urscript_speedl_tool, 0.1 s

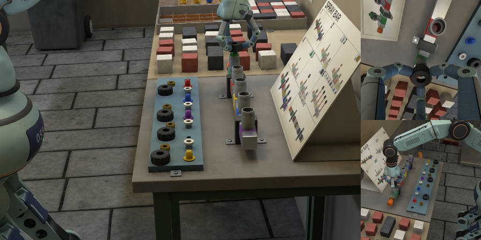R 130 519 1611, 0 100 1, -98 0 19, 37, tips 0 -26 132, 23 14 132, -24 14 132. Base. Camera 647, -2 41 91, 100 4 0

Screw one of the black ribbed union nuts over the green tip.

speedl(in_tool([-0.002, -0.004, 0.056, 0.00, 0.00, 0.00]), a=5)
rq_move(215)
set_thumb([0.000, 0.000, 0.000])
set_index([0.000, 0.000, 0.000])
set_middle([0.000, 0.000, 0.000])
set_base([0.000, 0.000, 0.00])
